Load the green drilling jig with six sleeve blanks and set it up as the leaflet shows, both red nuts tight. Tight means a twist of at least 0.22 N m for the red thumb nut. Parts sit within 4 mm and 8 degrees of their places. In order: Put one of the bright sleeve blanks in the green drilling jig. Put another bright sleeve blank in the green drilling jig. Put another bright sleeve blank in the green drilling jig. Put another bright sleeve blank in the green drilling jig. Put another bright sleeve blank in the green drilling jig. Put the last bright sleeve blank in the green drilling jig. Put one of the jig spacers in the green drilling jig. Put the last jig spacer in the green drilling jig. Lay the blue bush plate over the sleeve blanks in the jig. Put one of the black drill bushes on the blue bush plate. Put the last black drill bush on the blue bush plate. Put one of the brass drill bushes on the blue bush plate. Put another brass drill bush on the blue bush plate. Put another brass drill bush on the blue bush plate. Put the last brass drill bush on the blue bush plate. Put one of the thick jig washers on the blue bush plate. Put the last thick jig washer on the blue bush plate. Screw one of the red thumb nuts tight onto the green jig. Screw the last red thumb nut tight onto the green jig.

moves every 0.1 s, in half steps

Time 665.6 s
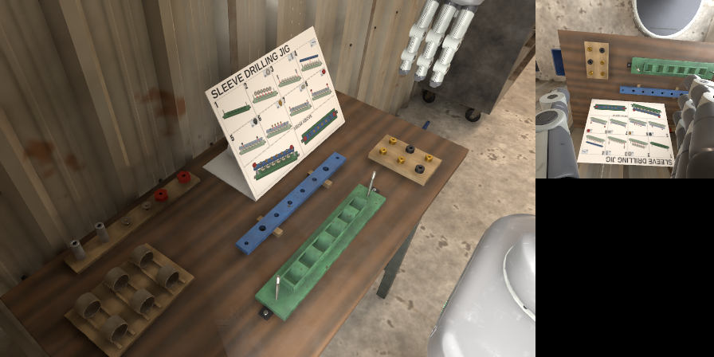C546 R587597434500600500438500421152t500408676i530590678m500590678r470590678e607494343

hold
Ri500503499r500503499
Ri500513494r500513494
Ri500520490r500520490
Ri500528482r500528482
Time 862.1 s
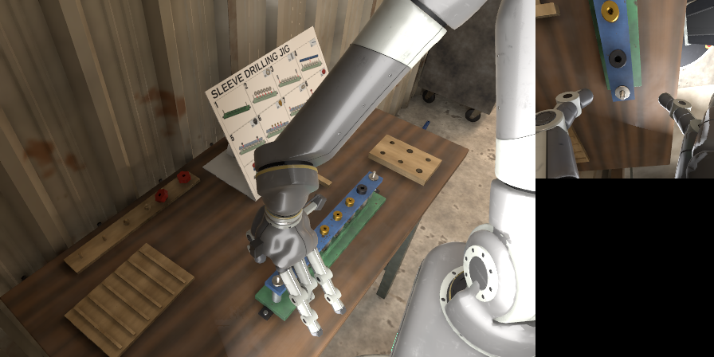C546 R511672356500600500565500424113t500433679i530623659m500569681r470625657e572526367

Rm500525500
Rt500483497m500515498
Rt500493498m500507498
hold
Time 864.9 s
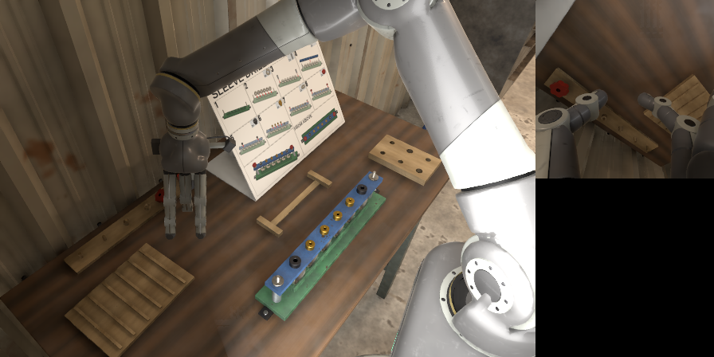C546 R460674410495600496506497400041t500464676i530621660m500529677r470620661e548555392

R458512544500516504500r500505496
R460514545500516504500r500505496
R460514545501514502500i500505496
R461514544501514502500
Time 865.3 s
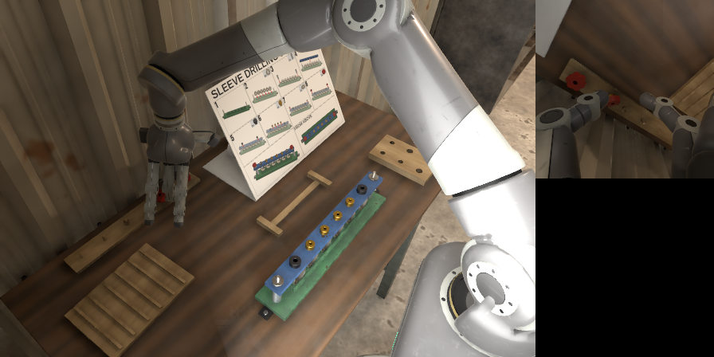C546 R450677420493600497494496400043t500465676i530623658m500532678r470624658e541564394

R460518543502514503500
R462520541502514503500i500501499
R467524538501512502500
R476530526501508502500i500499501
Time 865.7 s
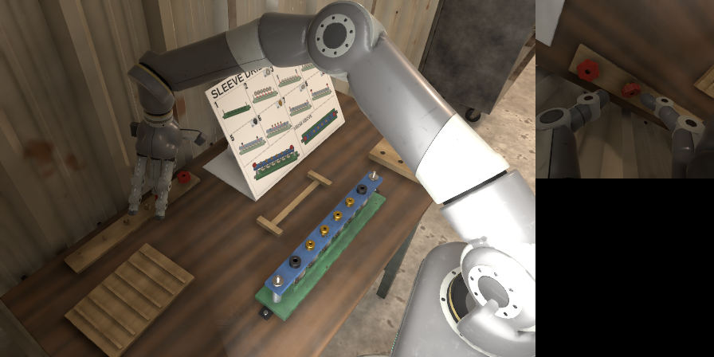C546 R442682428491600497485496401044t500465676i530625656m500532678r470623658e533574395

R488526514
R496512505
hold
R500500500
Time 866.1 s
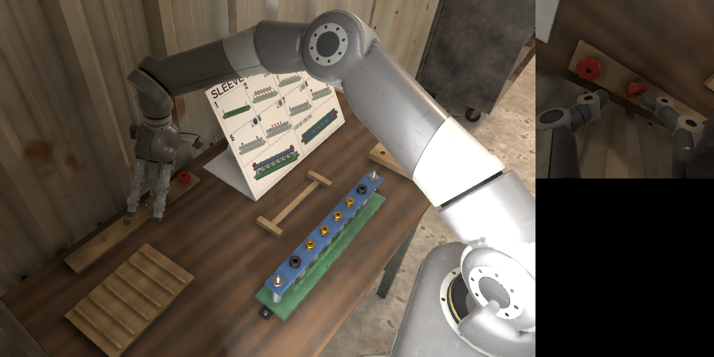C546 R441685429491600498484497401044t500465676i530625657m500532678r470623658e531578395

hold
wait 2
R496500505507504503500
R492502507512506504500
R494504506514504503500
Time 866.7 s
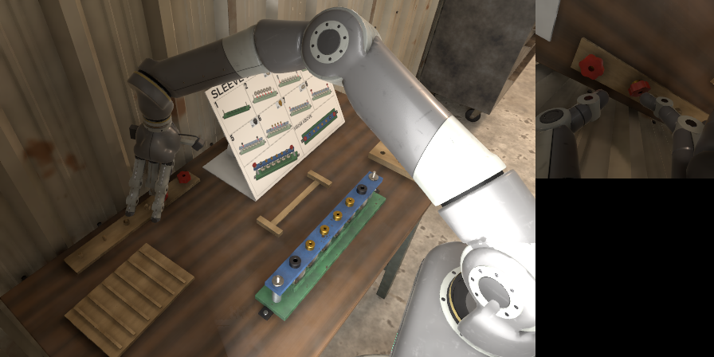C546 R440685430489599503482501402044t500465676i530625657m500532678r470623658e532576394

R499508505514504503500
R505506504508504502500
R509502504e509496504
R512500504e511498507
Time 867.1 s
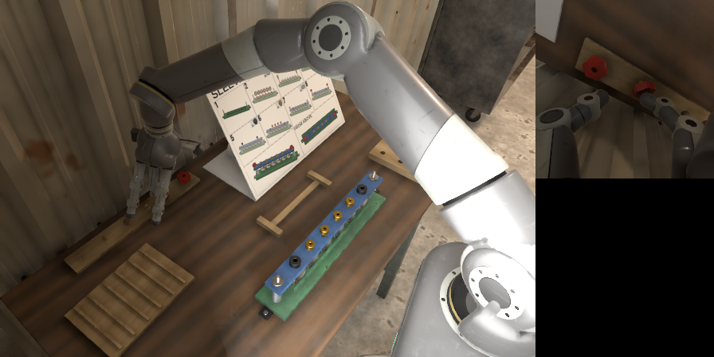C546 R441686432487599509479507402044t500465676i530625657m500532678r470623658e532574394

R512502504e512496504
R512500504e509496504
R514498503e509494504
R512496504e511494503
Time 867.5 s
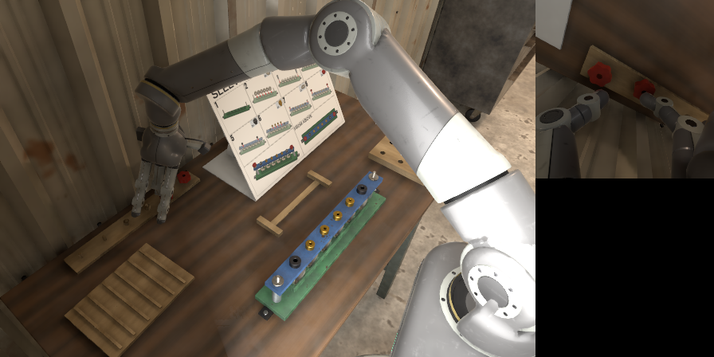C546 R444686433488599509479507402044t500465676i530625657m500532678r470623658e535573395

R510492501497500499500
R500494484492498498500
R489496469488494496500
R484498465486494497500
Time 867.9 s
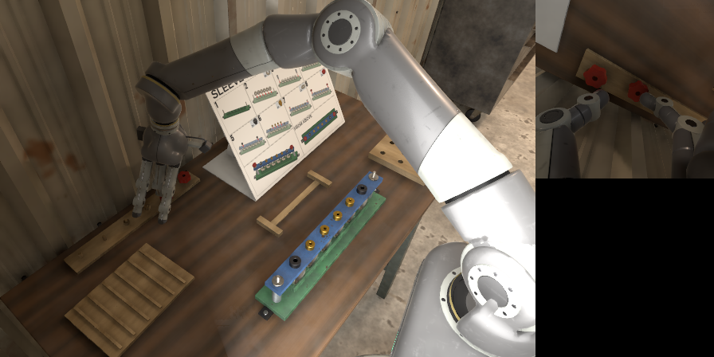C546 R444685429489599504481502402044t500465676i530625657m500532678r470623658e535574395

R485498472489496497500
R492500484493498497500
hold
hold
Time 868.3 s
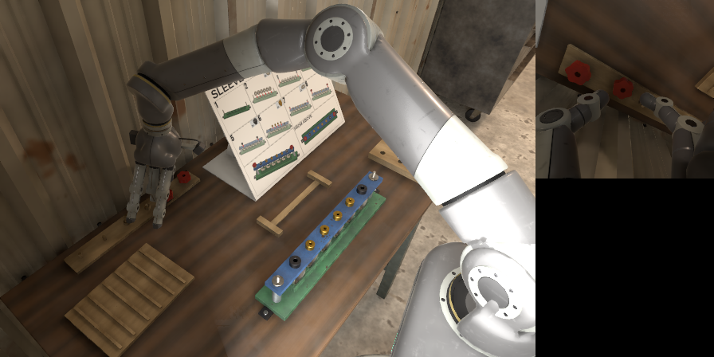C546 R442685425491600498483497401044t500465676i530625657m500532678r470623658e533576395

hold
R501504502500500496500
R499510503498498492500
R498518501498498489500
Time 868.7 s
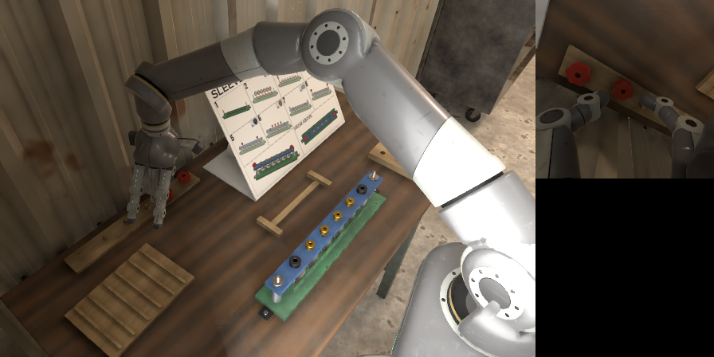C546 R442686425494600497484496401044t500465676i530625657m500532678r470623658e531578394

R500522500498500489500
R499522498
R500520500
R501512502
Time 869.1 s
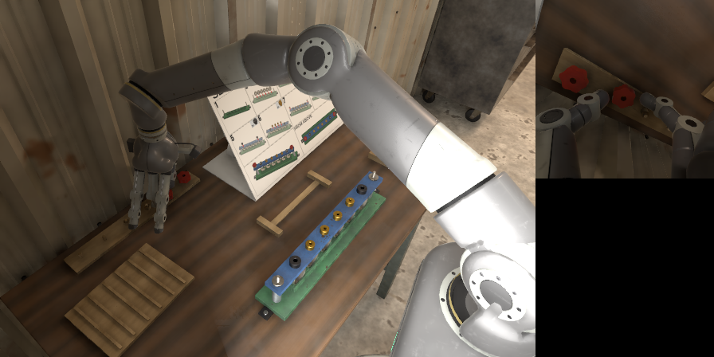C546 R442691425499600496484496401044t500465676i530625657m500532678r470623658e527583393

hold
hold
hold
Rt500504500m500495500
hold
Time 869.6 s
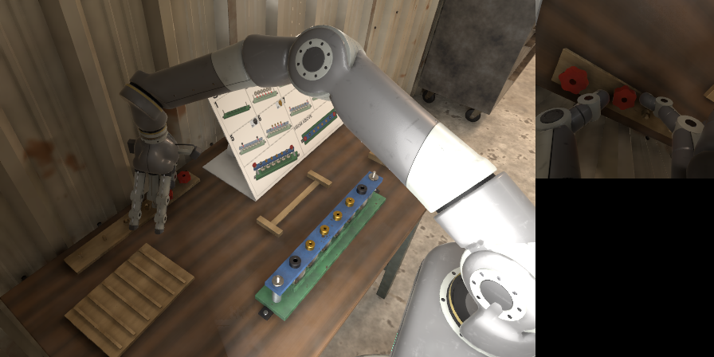C546 R442691425499600496484496401040t500467676i530625657m500530678r470623658e527583393

Rt500504500m500495500
Rt500504500m500495500
Rt500504500m500495500
Rt500504500m500495500
Rt500501500m500497499
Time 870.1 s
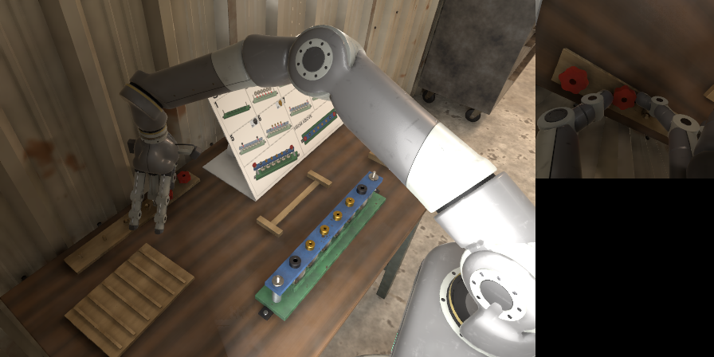C546 R442691425499600496484496401031t500471676i530625657m500525679r470623658e527583393

Rt500505499i500497502m500491497r500499501
Rt500509497i500493506m500484494r500495504
Rt500511497i500493506m500483494r500491507
R503488498t500512496i500492506m500483494r500491507
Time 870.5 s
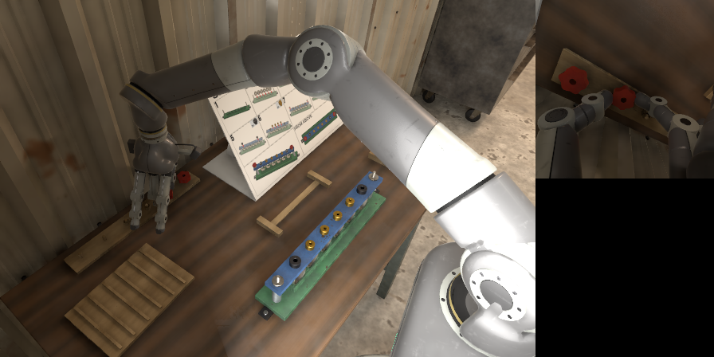C546 R442691425499600496484496401029t500471676i530619662m500523677r470617663e527583393

R511468496i500492506r500492506
R532454488500498500500i500492506r500492505
R563454476i500492505r500492505
R585458470499498498500i500492505r500492505e573418505
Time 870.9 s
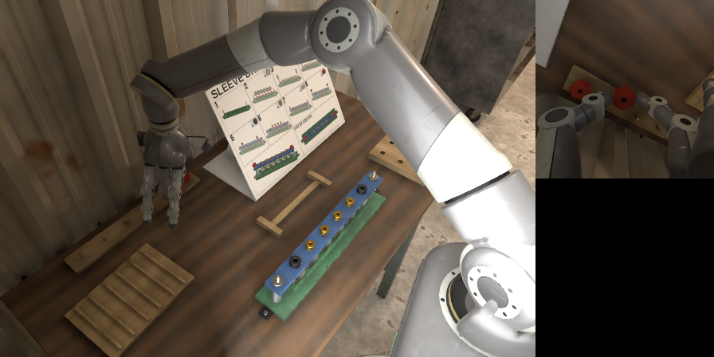C546 R450683423498600497485497401028t500472675i530610668m500524677r470608669e534571394

R593460468499496498500i500492505r500492505e578422502
R595464468499494498500i500492505r500492504
R599468471499496498500
R602472476499496498500
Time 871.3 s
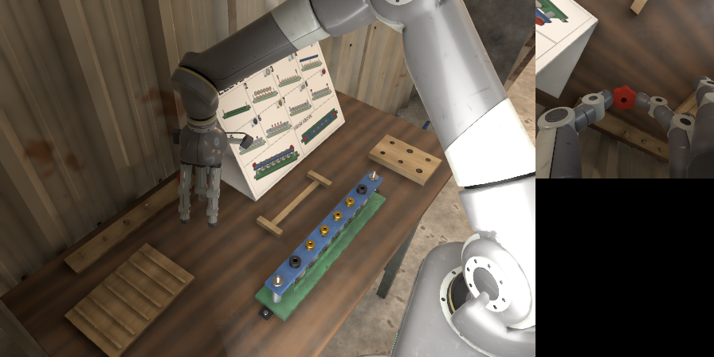C546 R474674416499600498488498401028t500472675i530600674m500524677r470599674e552554392

R605476484499496498500r500496502
R605478496499496498500
R605480505497496499500
R607482511496496498500e577470484
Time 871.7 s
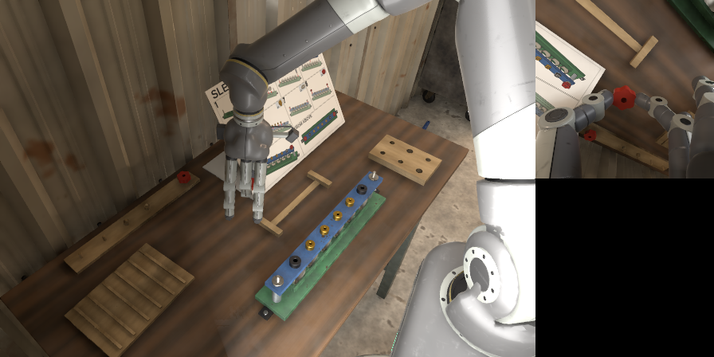C546 R497670416499600498491498400028t500472675i530600675m500524677r470595676e569541388

R606484513498496497500
R604486517499496498500
R604486517499496498500
R605486516497496499500
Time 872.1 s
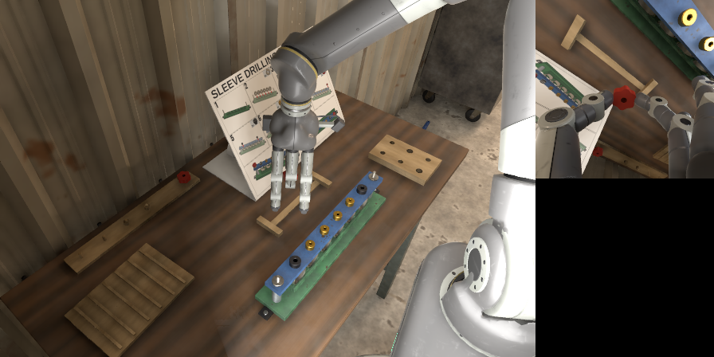C546 R521666420500600497495497400028t500472675i530599675m500524677r470595676e584535382

R604486517497496499500
R604486517499496498500
R604488517
R604488517500496500500
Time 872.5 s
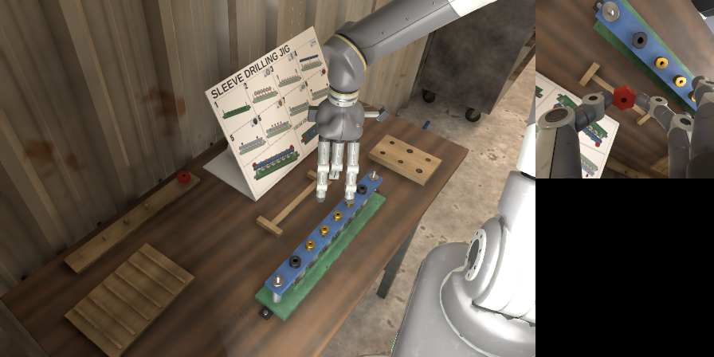C546 R544663424499600497498497400028t500472675i530599675m500524677r470595676e597530375

R604490517e552490471
R601494517499496498500
R594502516
R570514512499498498500
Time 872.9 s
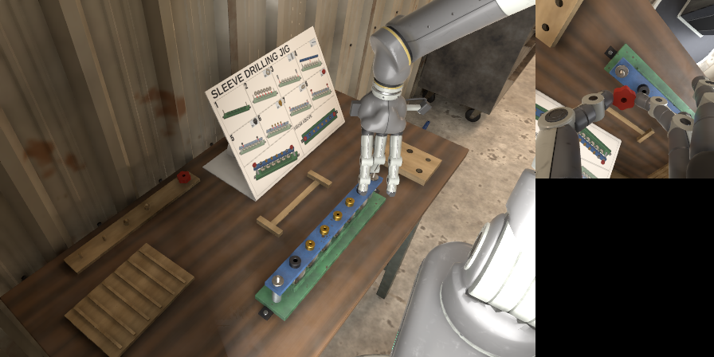C546 R566663428499600497500497400028t500472675i530599675m500524677r470595676e608529369

R540528504
R515528502
hold
R500502500
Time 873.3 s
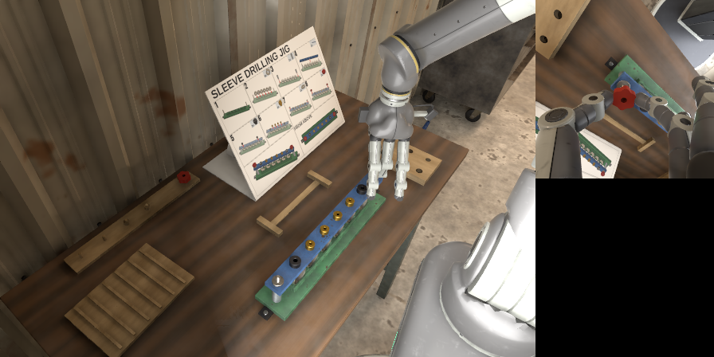C546 R569667428500600496501496400028t500472675i530599675m500524677r470595676e610531371

hold
hold
R500504500
R500508500
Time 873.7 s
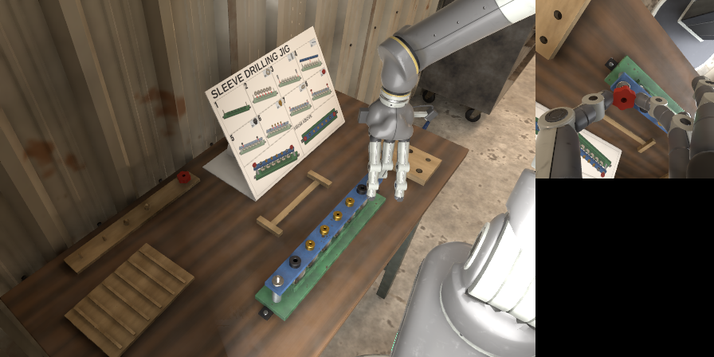C546 R569668428500600496501496400028t500472675i530599675m500524677r470595676e610531371

R500510500
R500510500
R500510500
R500510500
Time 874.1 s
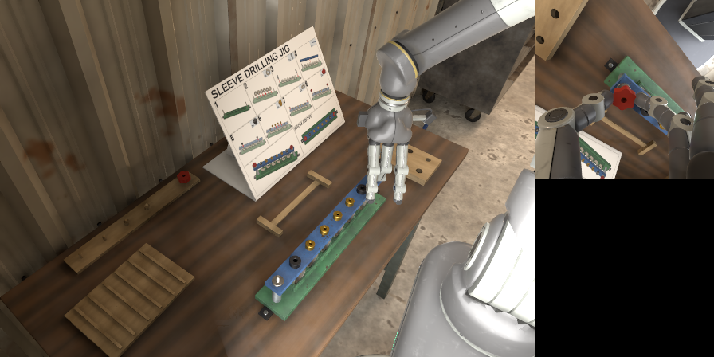C546 R569670428500600496501496400028t500472675i530599675m500524677r470595676e610532373

R500510500
R500510500
R500506500
hold
hold
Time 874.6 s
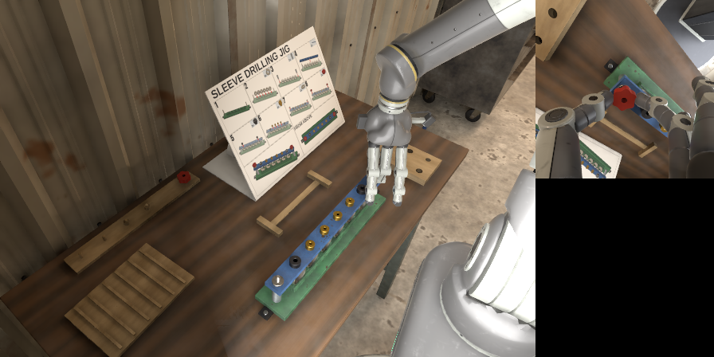C546 R569672428500600496501496400028t500472675i530599675m500524678r470595676e610533374

R500502500500522500500
R500502500500550500500
R500502500500578500500
R501502502500600500500
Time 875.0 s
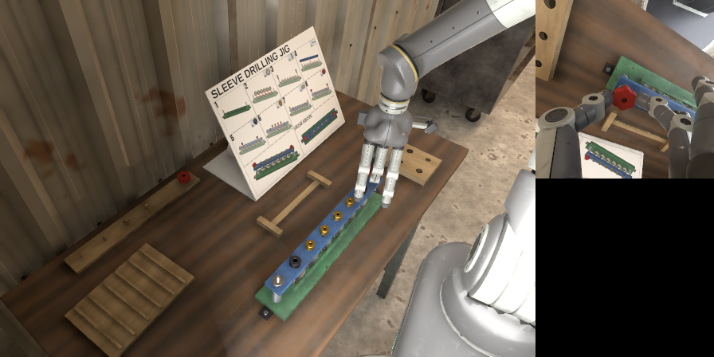C546 R569672428499600497466496406028t500472675i530599675m500524678r470595676e607531373

R501502502502610499500
R501502502502612499500
R501502502500610500500e473490493
R501502502500608500500
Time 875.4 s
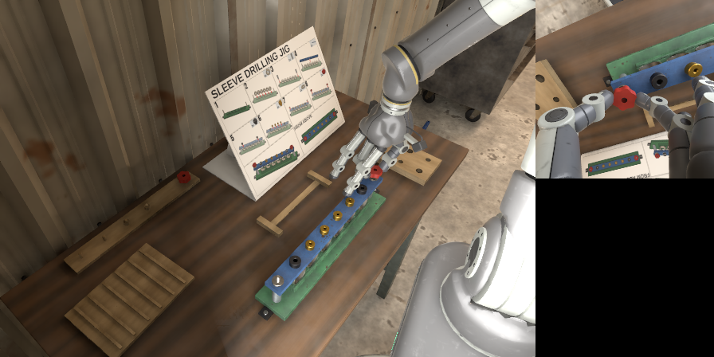C546 R569672429497600499407497464028t500472675i530599675m500524678r470595676e600528371

R501502502500606500500
R501502502500606500500
R501502502500606500500
R501502502502604499500
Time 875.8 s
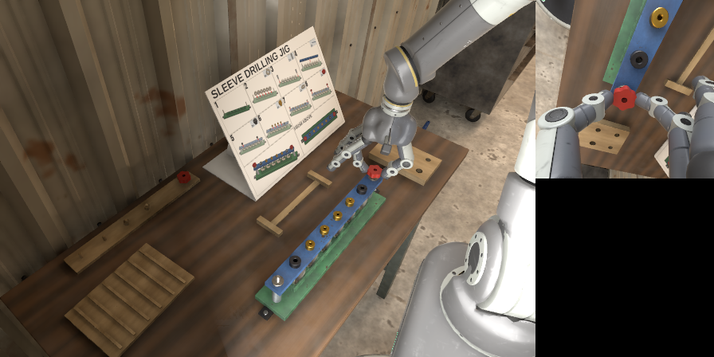C546 R569672429497600501410497543028t500472675i530599675m500524677r470595676e593526369

R501502502502606499500
R503502501500606500500
R503502501500606500500e471498499
R503502501500606500500
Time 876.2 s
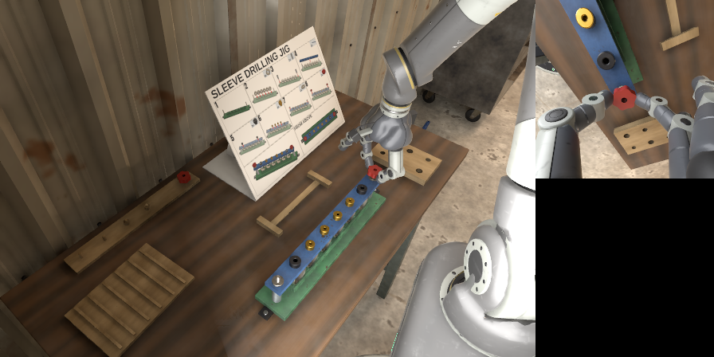C546 R569672429499600503470497595028t500472675i530599675m500524677r470595676e585525368

R503502501500606500500
R502502499500606500500
R502502499499608498500
R502502499499610498500
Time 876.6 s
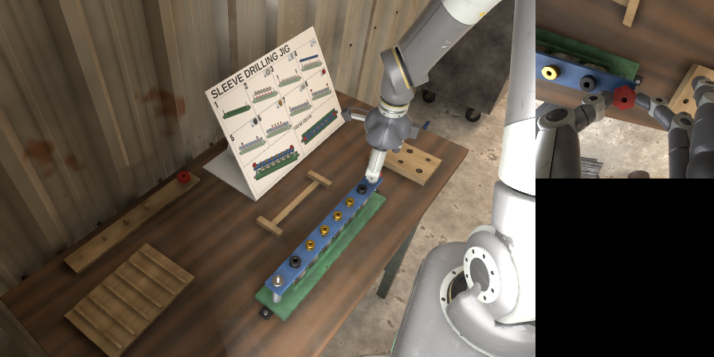C546 R570672429502600502549497587028t500472675i530599675m500524677r470595676e577525367

R502504499502610499500
R502502499502610499500e469506500
R502502499500612500500
R502504499500612500500
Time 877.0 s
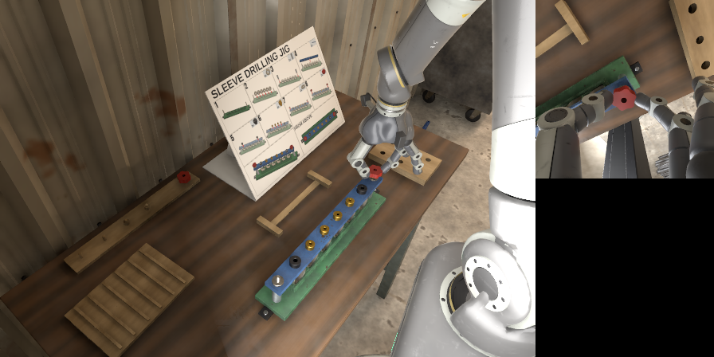C546 R570672429503600501598497520028t500472675i530599675m500524677r470595676e570526367

R500502500499610498500
R500502500499610498500
R500504500502612499500e471508501
R500502500502612499500
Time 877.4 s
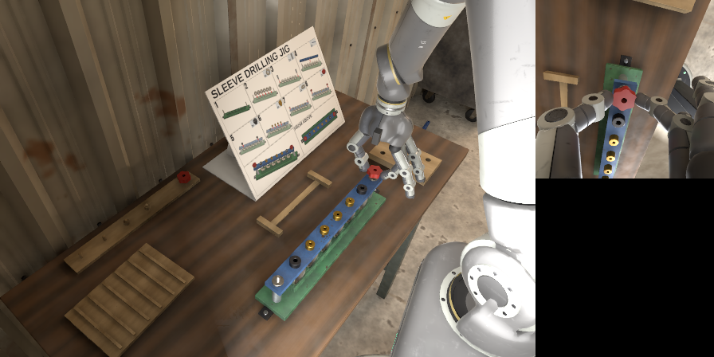C546 R569672428503600498585497448028t500472675i530599675m500524677r470595676e563527366

R500502500500600500500
R500504500500576500500
R500502500500550500500
hold
